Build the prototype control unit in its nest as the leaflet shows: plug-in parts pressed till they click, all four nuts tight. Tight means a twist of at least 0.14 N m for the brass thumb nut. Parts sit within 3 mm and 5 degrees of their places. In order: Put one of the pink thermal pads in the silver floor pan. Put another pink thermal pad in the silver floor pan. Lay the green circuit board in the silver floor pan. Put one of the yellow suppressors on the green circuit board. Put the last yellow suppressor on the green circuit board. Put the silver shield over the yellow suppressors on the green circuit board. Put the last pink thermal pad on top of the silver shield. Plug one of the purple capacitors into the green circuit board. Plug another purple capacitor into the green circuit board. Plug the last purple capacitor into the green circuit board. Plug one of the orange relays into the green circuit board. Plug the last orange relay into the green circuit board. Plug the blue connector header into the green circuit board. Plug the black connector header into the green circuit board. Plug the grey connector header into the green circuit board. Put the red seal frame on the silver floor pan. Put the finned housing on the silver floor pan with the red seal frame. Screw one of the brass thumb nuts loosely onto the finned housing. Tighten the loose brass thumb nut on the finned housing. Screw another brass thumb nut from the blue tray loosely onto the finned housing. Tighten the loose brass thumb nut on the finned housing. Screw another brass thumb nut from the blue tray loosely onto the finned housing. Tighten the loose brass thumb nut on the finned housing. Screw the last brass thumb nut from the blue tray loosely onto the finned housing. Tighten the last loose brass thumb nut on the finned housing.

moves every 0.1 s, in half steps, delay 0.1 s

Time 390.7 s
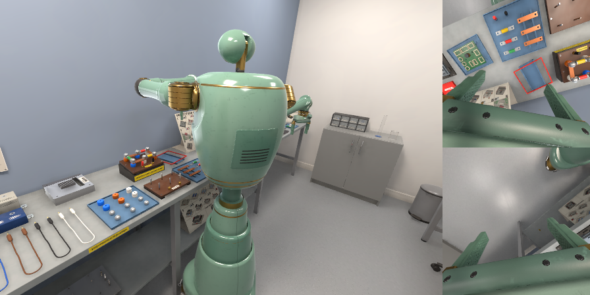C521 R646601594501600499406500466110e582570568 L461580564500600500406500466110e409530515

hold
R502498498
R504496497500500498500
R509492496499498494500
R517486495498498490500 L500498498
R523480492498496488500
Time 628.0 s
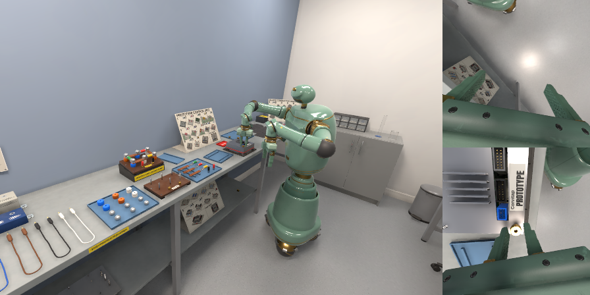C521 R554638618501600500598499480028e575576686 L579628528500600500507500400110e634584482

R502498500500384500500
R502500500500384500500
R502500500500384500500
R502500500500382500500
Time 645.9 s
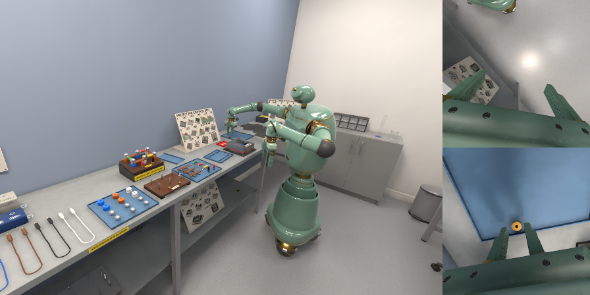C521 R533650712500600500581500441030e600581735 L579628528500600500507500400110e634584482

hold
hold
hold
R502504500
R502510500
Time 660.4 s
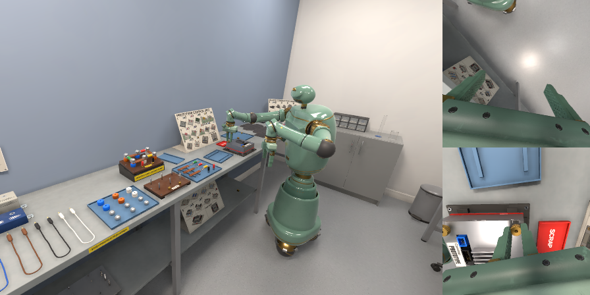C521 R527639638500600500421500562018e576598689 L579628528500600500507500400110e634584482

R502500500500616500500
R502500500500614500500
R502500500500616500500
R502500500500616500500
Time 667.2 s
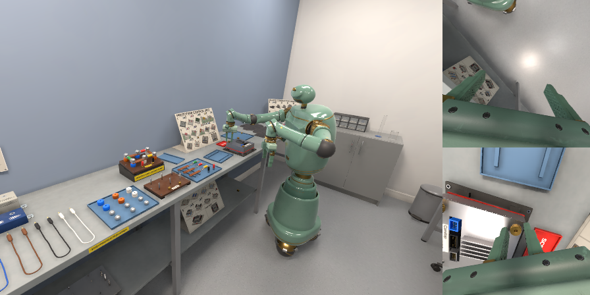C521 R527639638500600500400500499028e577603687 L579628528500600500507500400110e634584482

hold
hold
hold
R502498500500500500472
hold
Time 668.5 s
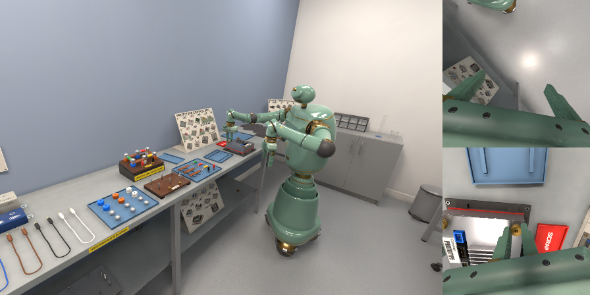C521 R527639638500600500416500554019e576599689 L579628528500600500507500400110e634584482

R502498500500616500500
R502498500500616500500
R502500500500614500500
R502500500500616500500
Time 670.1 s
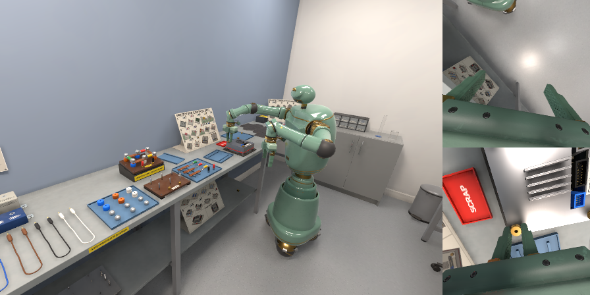C521 R527639638500600501563500423019e576577691 L579628528500600500507500400110e634584482

R500500500498616500500
R500500500500618500500
R500500500500618500500
R500500500498616500500e504468491
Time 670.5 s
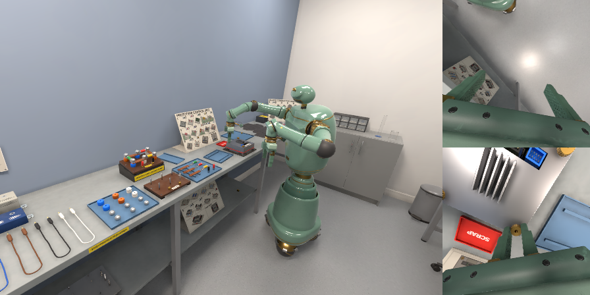C521 R527639638500600501482501402019e576571690 L579628528500600500507500400110e634584482

R500500500500616500500
R500500500500618500500
R500500500500610502500
R500500502500596502500
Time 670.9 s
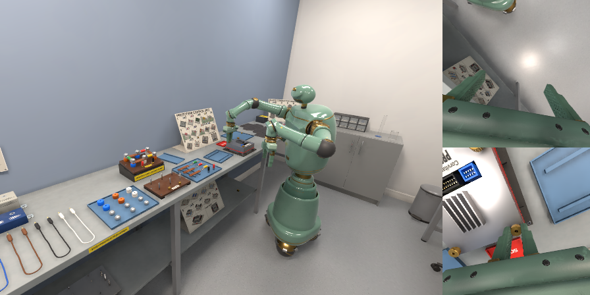C521 R527639638501600500414501449019e577565687 L579628528500600500507500400110e634584482

R500500502500568500500
R500500502500532500500
hold
hold
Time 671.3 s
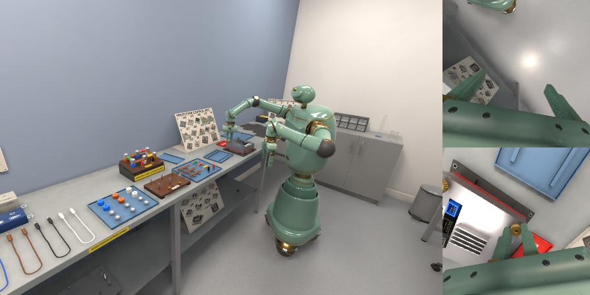C521 R527639638501600500401501487019e577563686 L579628528500600500507500400110e634584482

R502500500500522500500
R502500500500544500500
R502500500500552500500e504482487
R502500500500548500500e506472477
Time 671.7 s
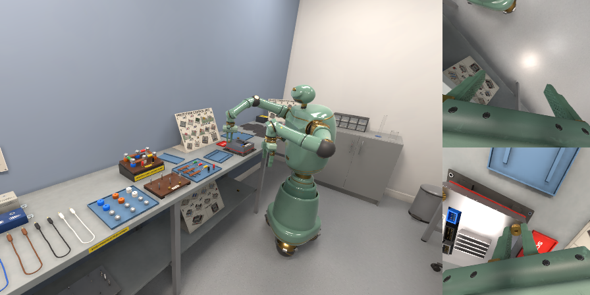C521 R527639638501600500400501507019e578561685 L579628528500600500507500400110e634584482

R500500500500532500500
hold
hold
R500500502500502500514
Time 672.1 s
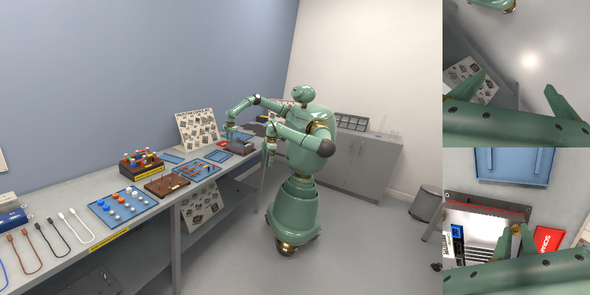C521 R527639638501600500403501525018e578559682 L579628528500600500507500400110e634584482

R500500502500502500510
hold
R502498500
hold
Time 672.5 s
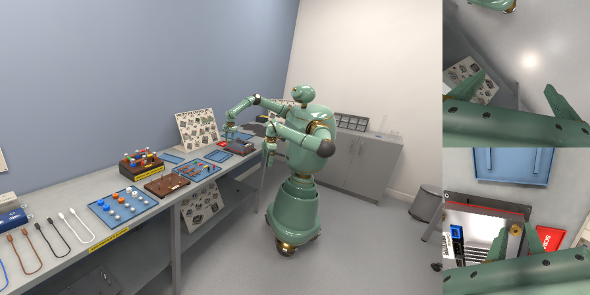C521 R527640638501600500403501526032e578559682 L579628528500600500507500400110e634584482

R500498500500500502506
hold
R502498500500500500500
R502498500
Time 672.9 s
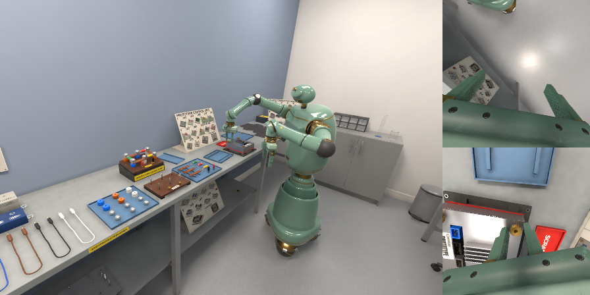C521 R527639638500600500403500526028e578558682 L579628528500600500507500400110e634583482

R502494500
R500488502
R503480504500498500500e506482501
R504476509500494500505e505484507
R511482526500480500500e505496538
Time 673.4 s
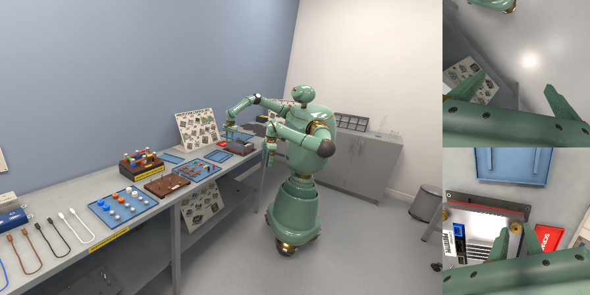C521 R528637639500600500403500524028e579556683 L579628528500600500507500400110e634584482

R518490552500464500497e508504568
R529496582500444500500
R537496601500428500500
R541498612500418500500
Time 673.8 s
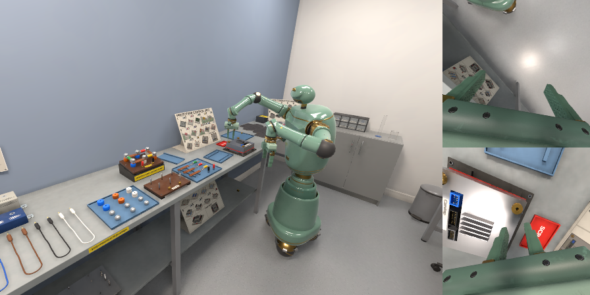C521 R532635652500600500400500492030e583557702 L579628528500600500507500400110e634584482

R542500616502416498500
R542500618502416498500
R542500618502414498500
R542500618502414500500
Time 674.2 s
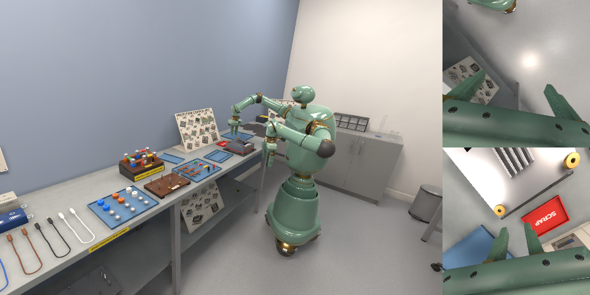C521 R541634677500600500424500435030e595563726 L579628528500600500507500400110e634584482

R542500618502414500500
R542500620502414498500
R542500618502416498500
R542500618504416497500
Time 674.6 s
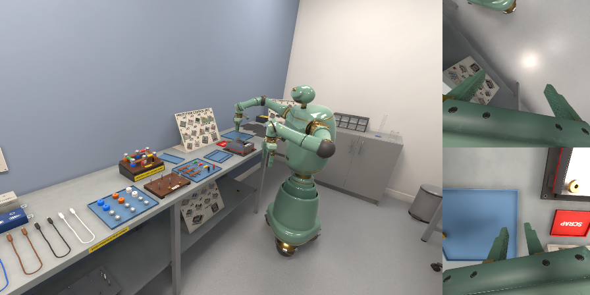C521 R550634702499600500477499403030e613572743 L579628528500600500507500400110e634584482

R542500618504416499500
R542500618502416500500
R542500618502416498500
R539502613502420498500
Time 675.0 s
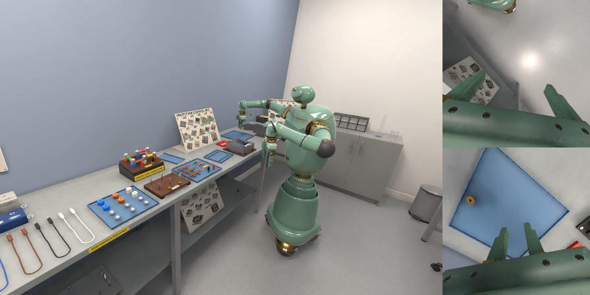C521 R559634727499600500539500408030e629579751 L579628528500600500507500400110e634584482

R535504601504426499500
R529518580504442499500
R520534553502462500500
R509548527502482500500
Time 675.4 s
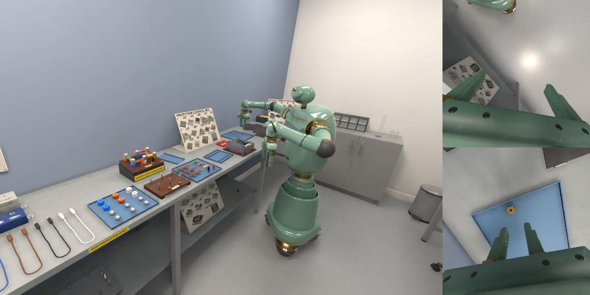C521 R566637746500600500577501437030e638583754 L579628528500600500507500400110e634584482

R502552510500494500500
R500544502
R502534500
R502522500
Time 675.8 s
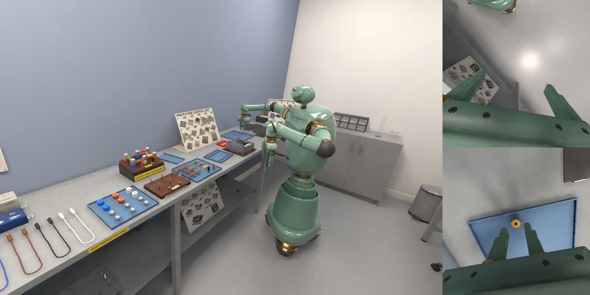C521 R567647748500600500581500441030e638584754 L579628528500600500507500400110e634584482

R500510498
hold
R500500500
hold
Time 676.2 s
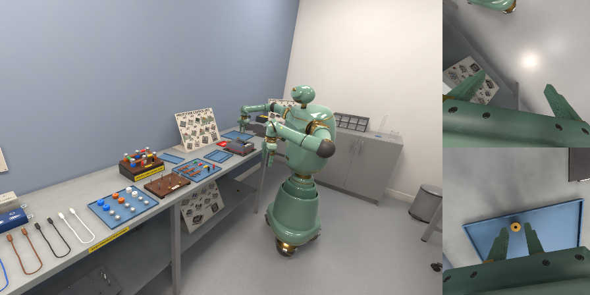C521 R566650748500600500581501441030e638584754 L579628528500600500507500400110e634584482

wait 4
R500500500
hold
hold
hold
R500504500
R500512498
R500516500
R500516500
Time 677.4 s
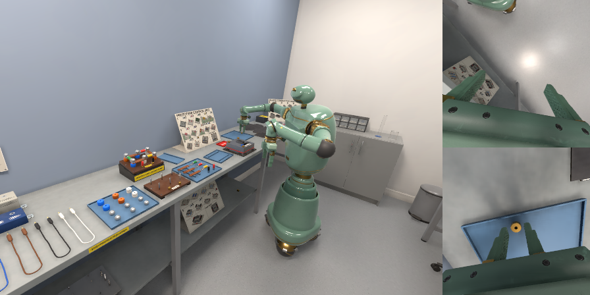C521 R566651748500600501581500441030e637585753 L579628528500600500507500400110e634584482

R502510500
R502506500
hold
hold
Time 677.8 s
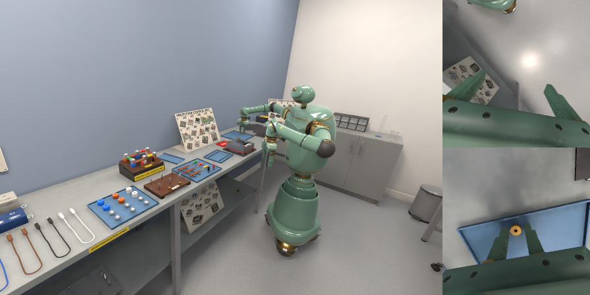C521 R566654748500600500581500441030e637585753 L579628528500600500507500400110e634584482

R500498500500500500470
hold
hold
hold
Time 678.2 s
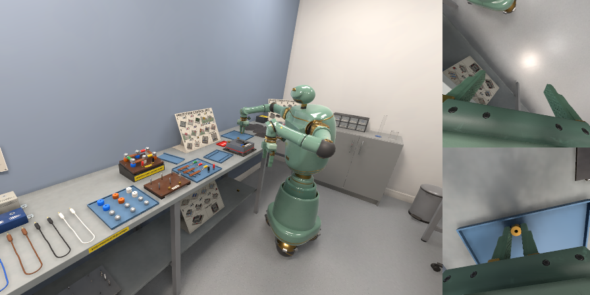C521 R566654748500600500581500441018e637585753 L579628528500600500507500400110e634584482

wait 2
R502482500
R502460500
R502430498500498500500
R501408494500492498500
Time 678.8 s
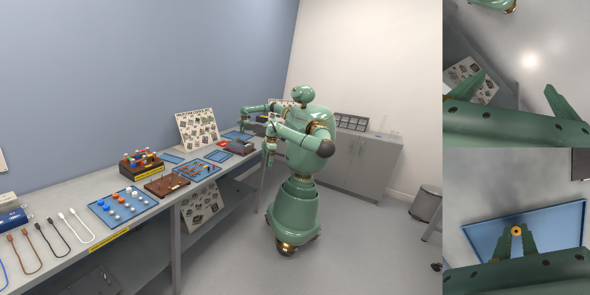C521 R566648748500600500581501441018e638584754 L579628528500600500507500400110e634584482

R504416479500474498500
R505438460502452498500
R506466442502428500500
R507486426500408500500
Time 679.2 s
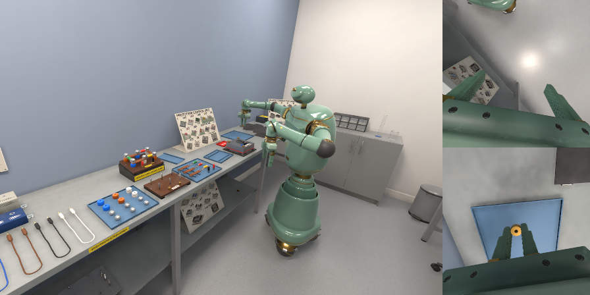C521 R567632742500600501593501464018e638583754 L579628528500600500507500400110e634584482

R507498417500398498500
R507500415500396498500
R507500417500398500500
R509498417500396500500
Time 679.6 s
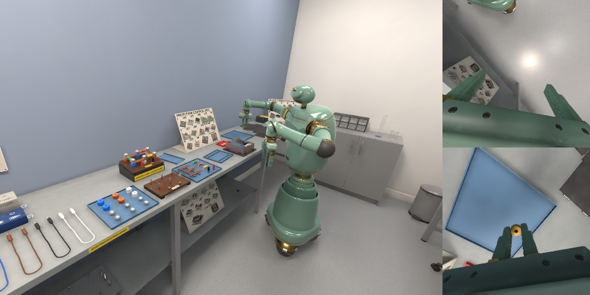C521 R568632725500600501593500537018e633582753 L579628528500600500507500400110e634584482

R509500417500396500500e468486494
R509500415500396500500
R507498417500396500500
R508500419500398498500
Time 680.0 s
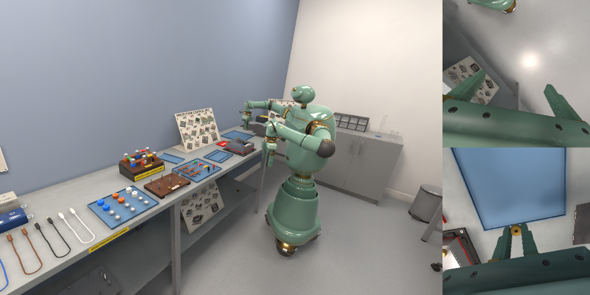C521 R570632707499600501540499592018e626579750 L579628528500600500507500400110e634584482

R507500417500398498500
R509498415498396500500e449488475
R509498415498396500500
R508498419500398500500
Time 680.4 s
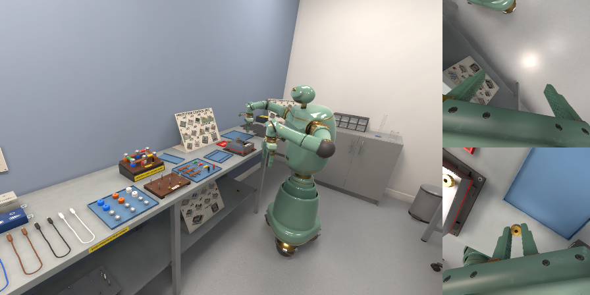C521 R571632689499600501465499594018e614577745 L579628528500600500507500400110e634584482

R509500417500396498500
R509500417500396498500
R510500419500398500500
R507500417500396500500
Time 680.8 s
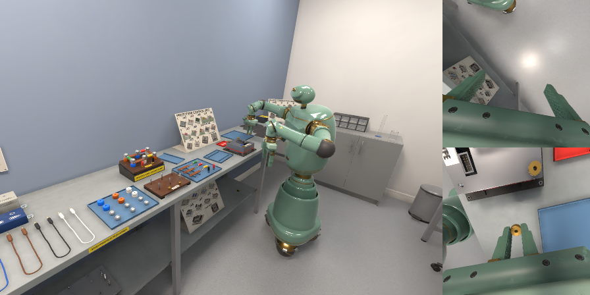C521 R572632671500600501410500543018e600578735 L579628528500600500507500400110e634584482

R507498417500396500500e440508440
R507498417500398498500
R508498423500404500500e450544438
R508500433498416500500e457592433
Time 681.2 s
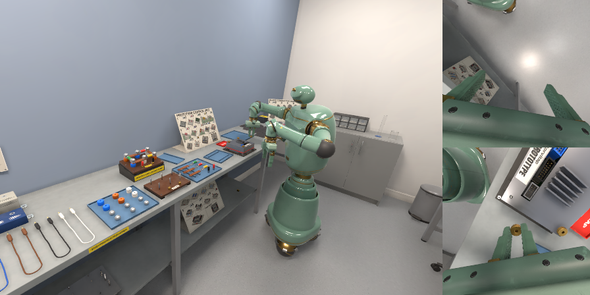C521 R574632653501600501405501468018e588583721 L579628528500600500507500400110e634584482

R506500452498438500500e471596442
R503502471500462500500e484564458
R501500486500482500500e494530477
hold
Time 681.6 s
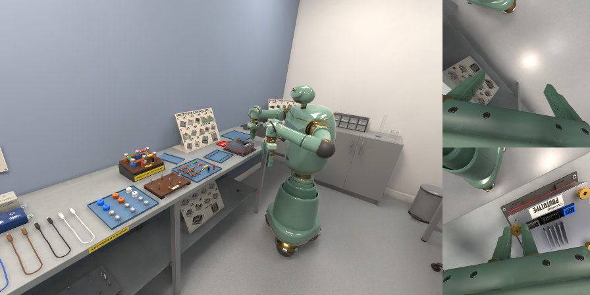C521 R575632644501600500426501432018e584597712 L579628528500600500507500400110e634584482

hold
hold
hold
R502502502
R502504502
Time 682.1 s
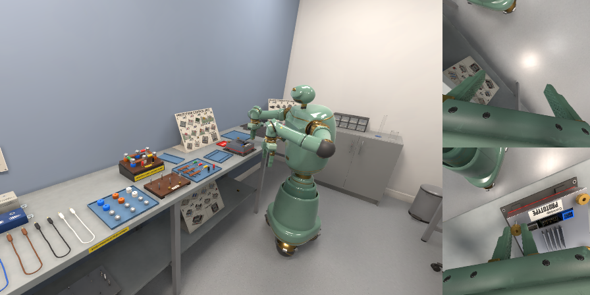C521 R575632644500600500426500432018e584598712 L579628528500600500507500400110e634584482

R500508502
R500514502
R502518502
R502518500
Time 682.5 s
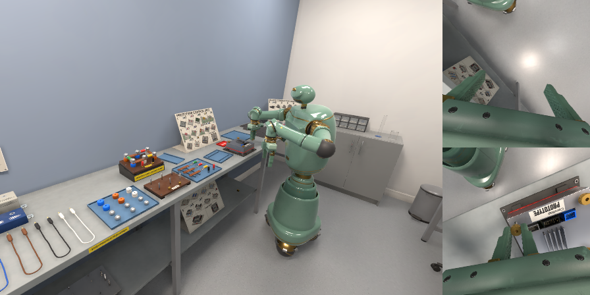C521 R575635644501600500426501432018e585600713 L579628528500600500507500400110e634584482

R502516500
R500514500
R500510500
R500508500500506500500e501514496
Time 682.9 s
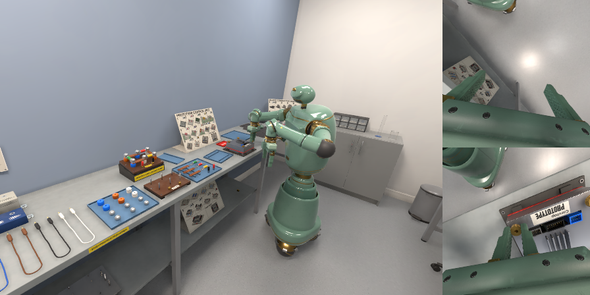C521 R575638644500600500426501432018e585604712 L579628528500600500507500400110e634584482

R502504500500534500500
R502500500500566500500
R502500500500592500500
R502500500500610500500
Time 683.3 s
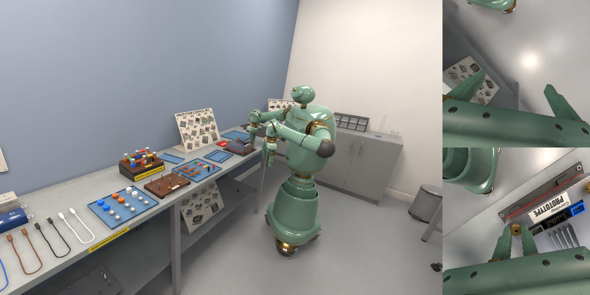C521 R575639644501600500408501460018e585600713 L579628528500600500507500400110e634584482

R500500500500616500500
R500502500500618500500e499468506
R500502500500618500500
R500502500500616500500
